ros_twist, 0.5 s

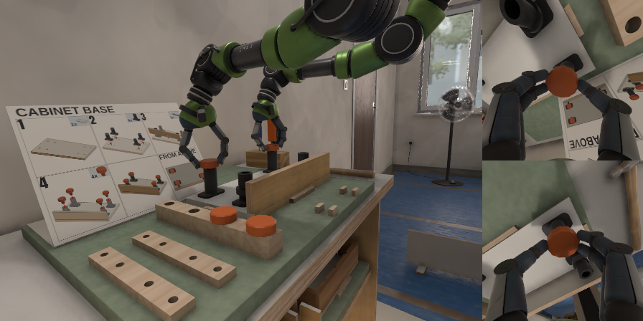R 665 -141 957, -8 -14 -99, -42 -90 16, 41, tips 0 -29 145, 12 29 146, -12 28 147. L 665 149 957, -10 -11 -99, 64 76 -15, 41, tips 0 29 144, 12 -29 146, -12 -29 146. Base. Camera 168 610 1077, 63 -75 -18, -77 -64 -6

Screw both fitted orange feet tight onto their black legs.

right_twist: {linear: {x: 0.002, y: -0.001, z: 0.000}, angular: {x: 0.01, y: -0.01, z: -1.20}}
right_gripper: {position: 0.027}
right_thumb: {thumb_x: 0.000, thumb_y: 0.000, thumb_z: 0.000}
right_index: {index_x: 0.000, index_y: 0.000, index_z: 0.000}
right_middle: {middle_x: 0.000, middle_y: 0.000, middle_z: 0.000}
left_twist: {linear: {x: 0.003, y: -0.003, z: -0.001}, angular: {x: -0.01, y: 0.00, z: -1.19}}
left_gripper: {position: 0.026}
left_thumb: {thumb_x: 0.000, thumb_y: 0.000, thumb_z: 0.000}
left_index: {index_x: 0.000, index_y: 0.000, index_z: 0.000}
left_middle: {middle_x: 0.000, middle_y: 0.000, middle_z: 0.000}
cmd_vel: {linear: {x: 0.000, y: 0.000}, angular: {z: 0.000}}
